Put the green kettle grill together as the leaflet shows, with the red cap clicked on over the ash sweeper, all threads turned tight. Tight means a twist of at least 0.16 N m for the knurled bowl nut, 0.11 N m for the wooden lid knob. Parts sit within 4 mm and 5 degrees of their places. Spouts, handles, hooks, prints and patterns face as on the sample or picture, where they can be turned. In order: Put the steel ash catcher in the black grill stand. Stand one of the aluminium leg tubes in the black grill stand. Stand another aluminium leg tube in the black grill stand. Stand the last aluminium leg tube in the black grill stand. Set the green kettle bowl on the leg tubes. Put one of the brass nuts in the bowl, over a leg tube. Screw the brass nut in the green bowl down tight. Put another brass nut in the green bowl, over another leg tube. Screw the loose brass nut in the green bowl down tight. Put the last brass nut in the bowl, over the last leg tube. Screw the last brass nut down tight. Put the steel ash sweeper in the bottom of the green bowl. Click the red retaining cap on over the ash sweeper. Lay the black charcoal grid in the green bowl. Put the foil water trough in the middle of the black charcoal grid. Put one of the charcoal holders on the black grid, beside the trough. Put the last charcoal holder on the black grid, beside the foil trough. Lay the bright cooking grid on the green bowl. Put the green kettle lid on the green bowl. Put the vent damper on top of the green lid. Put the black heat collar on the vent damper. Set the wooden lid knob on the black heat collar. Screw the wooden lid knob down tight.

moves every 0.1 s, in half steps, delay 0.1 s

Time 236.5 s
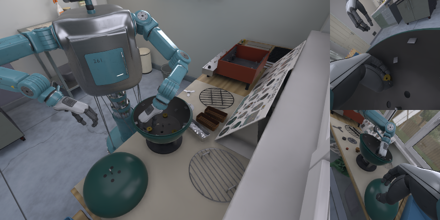C542 R416619369510599498598490481033t515523624i523571625m507571625e319559390 L475644380500600499593500538016t516470624i524439625m505438626e515602457

L498500502500542500500t499501500i499500500m501499500
L500502502500510500500t499501500i500499500m500498500
L500502502499490504500t499502499i500499499m500498499
L502498502499450506500t499502499i500498499m500497499
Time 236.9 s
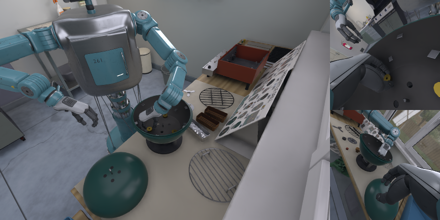C542 R416619369510599498598490481033t515523624i523571625m507571625e319559390 L475644380496600499599504515020t516472625i524437626m505437627e510599450

L504494501501412506500t499505499i500494499m500493499
L502490502503394505500t499504500i500493500m501492499
L500488502505392505500e519536563
L496492501507392503500m501499500e496542544
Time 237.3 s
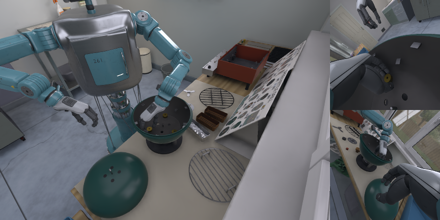C542 R416619369510599498598490481033t515523624i523571625m507571625e319559390 L475643380495600498567505574031t515476624i524431625m506428625e517606465

L495496497507392503500
L495502497507390503500m500502500
L497506497507388503500t500499500i500501500
L499510496507386503500t500495500i500505500m500506500
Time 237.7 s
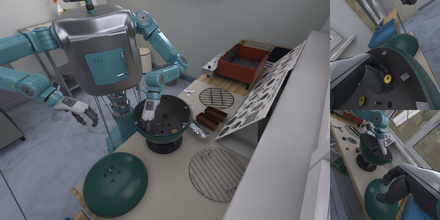C542 R416619369510599498598490481033t515523624i523571625m507571625e319559390 L474643380494600499495501600031t515476624i524430625m506430625e511614467

L501510496507386503500t500496500
L501508496504412501500t500496500i500505500m500505500
L502504498502452500500t500497500i500504500m500501499
L502504500502486500500t500501500i500501500m500502499
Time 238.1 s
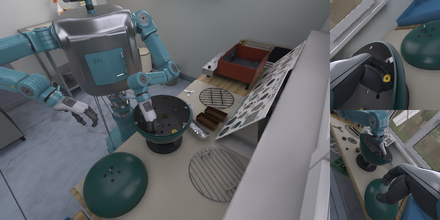C542 R416619368510599498598490481033t515523624i523571625m507571625e319559390 L475644379493600497439498579022t515472624i524436625m506435626e498619460

L500502500502506498500t501494498i499502499m500504498
L500502500500542498500t501490497i499503498m500506498
L499502504495582497500
L499500504493606497500t500489498i500504499m500505499
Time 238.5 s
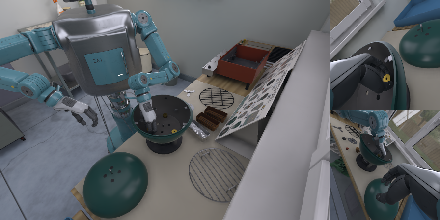C542 R416619369510599498598490481033t515523624i523571625m507571625e319559390 L475644380494600498463500593019t516470623i523437624m506436625e504618464

L499500504493612497500t500488497i499506499m500506498
L500500502494612499500t500487496i499507498m500508497
L500502502494610499500t500486496i499508498m499510497
L500500502494608499500t500485495m499510496
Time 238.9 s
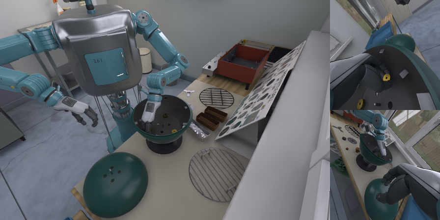C542 R416619369510599498598490481033t515523624i523571625m507571625e319559390 L475644380495600498532503595017t516469623i524437625m506436625e514612468

L502500500494608499500
L500500500493610497500t499486496
L498500498493612497500
L498500498494592499500t499493498i499503499m500505498
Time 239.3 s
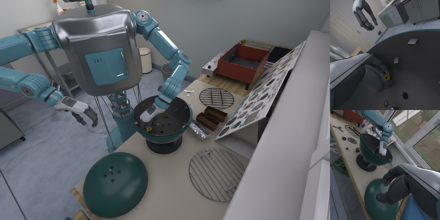C542 R416619369510599498598490481033t515523624i523571625m507571625e319559390 L475644380495600498593505535016t516469623i524438625m505436625e513602456

L498500500496556501500t500499500i500499500m500499500
Lt500501500
L498500500500498498500i500498500m500498500
L498498500502466500500t500501500i500498500m500498500
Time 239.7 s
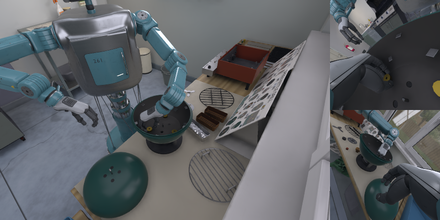C542 R416619369510599498598490481033t515523624i523571625m507571625e319559389 L475644380494600498599507512020t516471624i524437625m505435625e509599450

L500494502504426499500t500502500i500497500m500497500
L502492502506398501500t500503500i500497500m500496500
L500490502507392503500
L496490501505392503500t500501500i500498500e508538552
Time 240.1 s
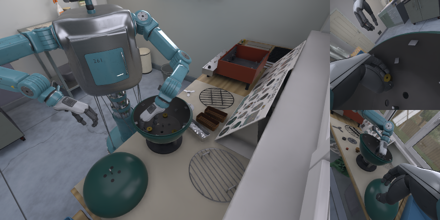C542 R416619369510599498598490481033t515523624i523571625m507571625e319559390 L476643380495600498572505569026t516473624i524433625m505431625e517605463

L494494499505392503500e485546534
L495500497505390505500t500501500
L497506497505390505500t499502501i500499501m501499500
L499510496507388503500t499497501i500503501m501505500
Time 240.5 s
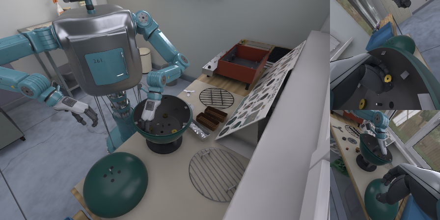C542 R416619369510599498598490481033t515523624i523571625m507571625e319559390 L474643380494600498503502600028t516474624i524431625m506431625e512614467

L501510496507386503500i500504500
L501508496506400501500t500495500i500506500m500505500
L502506498504434499500t500496499i499503499m500502499
L502504498504472499500t501490497i499505499m500504498
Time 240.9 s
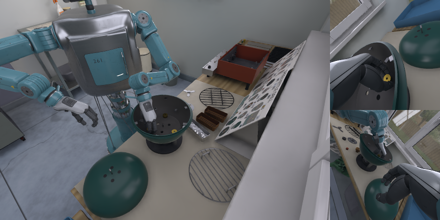C542 R416619369510599498598490481033t515523624i523571625m507571625e319559390 L475644379493600497440498580020t515471625i524437625m506435625e498619461

L502502500502498500500t501485495i499506498m500506497
L500502500500526498500
L500502502497566497500t501486496i499505498m499506498
L501500504495598497500
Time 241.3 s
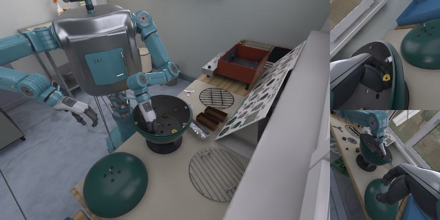C542 R416619369510599498598490481033t515523624i523571625m507571625e319559390 L474644380494600498456499590017t516469624i524438625m506436624e502619463

L501500504494612499500
L501500504494614499500i499506498m500507498
L502500502493612497500
L502500502493610497500
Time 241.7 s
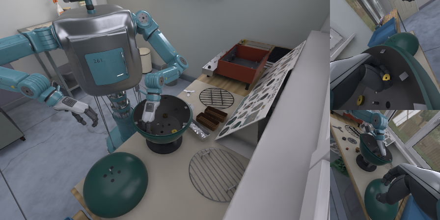C542 R416619369510599498598490481033t515523624i523571625m507571625e319559390 L474644380495600499524503597016t516468624i523437625m506435625e513613468

L504500499494610499500t499488496
L502500500494610499500
L500500498494612499500t499489497m500507497
L498500498494602499500
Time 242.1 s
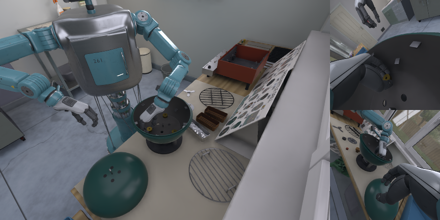C542 R416619369510599498598490481033t515523624i523571625m507571625e319559390 L475644380495600498585505552016t516468624i523438625m506436625e516605461

L498498498496564501500
L496498499498526500500i499506499m500506498
hold
Lt498489497i500505499m500505498
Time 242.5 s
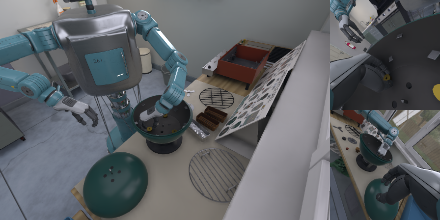C542 R416619369510599498598490481033t515523624i523571625m507571625e319559389 L475644380495600498599506515017t516469624i523438625m506436625e510600451

Lt498490497i500504499
L500500498500504500500t499495499i500502499m500502499
L502500500500510500500t501500500i499500500m499500500
L502500500500506500500t500501500i499499500m500499500
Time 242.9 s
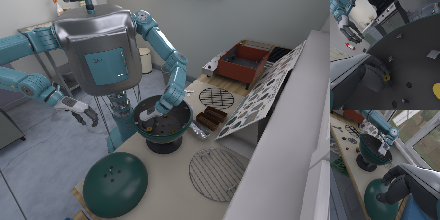C542 R416619369510599498598490481033t515523624i523571625m507571625e319559390 L475644380495600498599506512018t516470624i524438625m506435625e509600450

L502500500500494500500t500502500i499498500m500498500
L504498499502462502500t500502500i500498500m500498500
L504494501504422501500t500503500i500497500m500497500
L505492503507398503500t499504500i500495500m500496500
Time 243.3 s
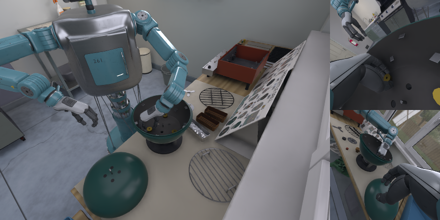C542 R416619368510599498598490481033t515523624i523571625m507571625e319559390 L476644380495600498593505537024t516472624i523434625m506432626e513603456

L501490504505392503500t499504500i500495500m500496499
L498492502505392503500e508536554
L494496501505392505500m501500500e483544535
L494500499505388505500i500501500
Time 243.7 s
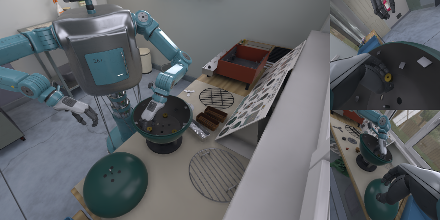C542 R416619369510599498598490481033t515523624i523571625m507571625e319559390 L475642381495600498540504592032t516476624i523429625m506429625e516610468

L495506497507388503500
L497510497507388503500t500495500i500505500m500505500
L497510497507388503500i500505500m500506500
L500508498506406501500i500505500
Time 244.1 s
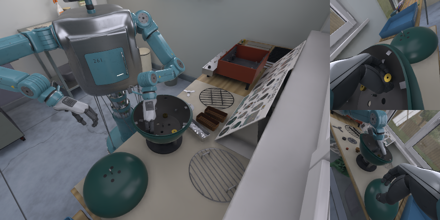C542 R416619369510599498598490481033t515523624i523571625m507571625e319559390 L475644380493600498471500596027t516474624i523432626m507432626e508616466

L500506498504444499500t500501500i500501500m500501500
Lt500497499i500502499m499502499
L500502500502502500500t500490497i499505498m499505497
L500502502500534498500t501487496i499506498m499506497
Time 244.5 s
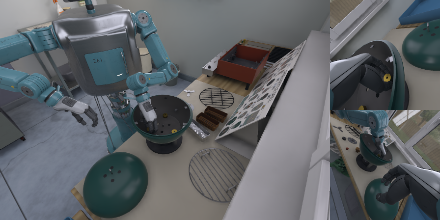C542 R416619369510599498598490481033t515523624i523571625m507571625e319559390 L475644380494600498441498581020t516470624i523435625m506435625e498619461

L501502504497574497500
L501500506495602497500t501488496i499507498m500506498
L501500504494612499500t500487496i499509498m500507498
L502500502494614499500t500486496i499511497
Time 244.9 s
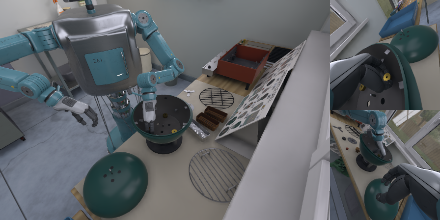C542 R416619368510599498598490481033t515523624i523571625m507571625e319559390 L475645380495600498501502600017t516468623i523434625m506436624e511615468

L502500502494610499500m500508497
L502500502494608499500
L502500500494608499500
L502500500493610497500
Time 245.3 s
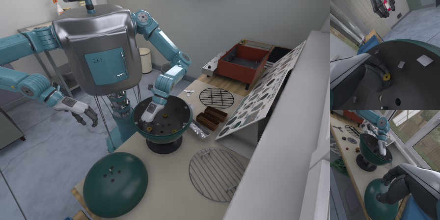C542 R416619368510599498598490481033t515523624i523571625m507571625e319559390 L475645380495600498564505577017t516467623i524435625m506436625e516608466

L500500498493612497500
L498500498494598499500t500492498i499507498m500505498
L498498500496564501500t500499500i500501500m500501500
L498498502498528498500t500500499i500499500m500499500
